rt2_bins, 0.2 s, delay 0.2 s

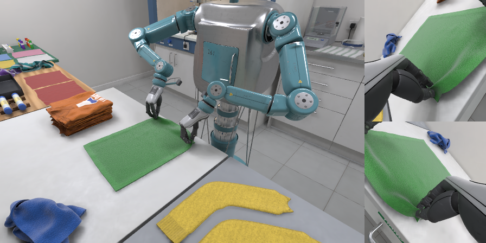R 428 -123 850, 0 0 -100, 98 22 0, 0, tips 16 37 125, 21 52 126, 4 50 126. L 444 121 850, 0 0 -100, -95 30 0, 2, tips 15 -35 125, 22 -52 126, 4 -52 125. Base. Camera 928 590 1364, -58 -61 -54, -72 69 0

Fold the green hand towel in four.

0 129 128 133 128 128 128 255 128 128 128 128 128 128 128 128 128 129 128 133 128 128 128 255 128 128 128 128 128 128 128 128 128 128 128 128
